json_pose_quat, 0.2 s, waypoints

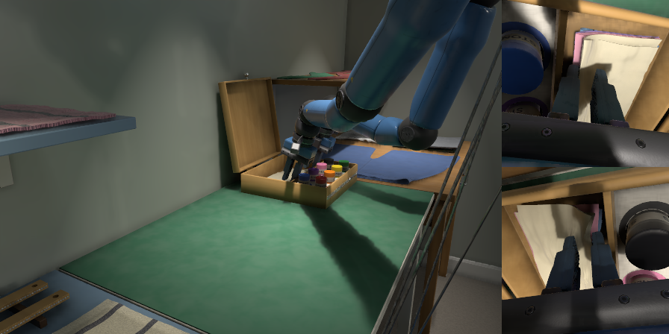R 536 -388 51, 30 0 -95, -95 -1 -30, 18. L 536 -223 52, 31 1 -95, 95 1 31, 18. Base. Camera 19 847 426, 51 -82 -27, -85 -52 -1
{"right": {"position": [0.536, -0.388, 0.051], "rotation": [0.109, -0.702, 0.696, -0.106], "gripper": 0.018}, "left": {"position": [0.536, -0.223, 0.052], "rotation": [0.108, 0.696, 0.701, 0.112], "gripper": 0.018}, "base": [0.000, 0.000, 0.000]}

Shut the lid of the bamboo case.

{"right": {"position": [0.535, -0.388, 0.055], "rotation": [0.107, -0.699, 0.699, -0.108]}, "left": {"position": [0.535, -0.223, 0.056], "rotation": [0.107, 0.696, 0.701, 0.110]}}
